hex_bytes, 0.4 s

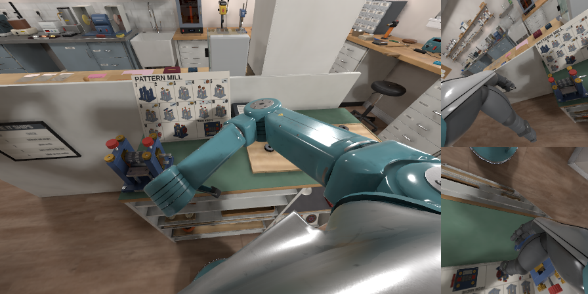R -104 409 273, 15 35 93, -53 82 -22, 52, tips 15 13 125, 24 80 125, 7 80 126. L -375 60 111, 0 100 0, 50 0 -87, 96, tips 15 12 123, 21 -106 124, 4 -106 125. Base. Head -30 48. Camera 1383, 0 74 67, 100 0 0

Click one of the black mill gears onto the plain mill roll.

A315E3A4F6EFC04C4275E800800800800800800800800800800800800800800800000800800800800800800800800800800800800800800
